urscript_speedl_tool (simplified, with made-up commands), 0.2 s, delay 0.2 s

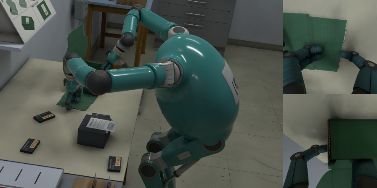R -110 945 2011, -51 85 8, -17 0 -99, 5, tips 0 -11 128, 12 11 129, -12 10 130. L -212 969 1673, 2 99 11, -22 11 -97, 41, tips 0 33 130, 12 -25 131, -12 -26 131. Base. Camera 972, 5 46 88, 99 -11 0

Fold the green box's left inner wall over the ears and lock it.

right: speedl(in_tool([0.000, 0.000, 0.000, 0.00, 0.00, 0.00]), a=5)
right: rq_move(255)
right: set_thumb([0.000, 0.000, 0.000])
right: set_index([0.000, 0.000, 0.000])
right: set_middle([0.000, 0.000, 0.000])
left: speedl(in_tool([0.000, 0.000, 0.000, 0.00, 0.00, 0.00]), a=5)
left: rq_move(207)
left: set_thumb([0.000, -0.018, -0.008])
left: set_index([0.000, 0.000, 0.000])
left: set_middle([0.000, 0.000, 0.000])
set_base([0.000, 0.000, 0.00])
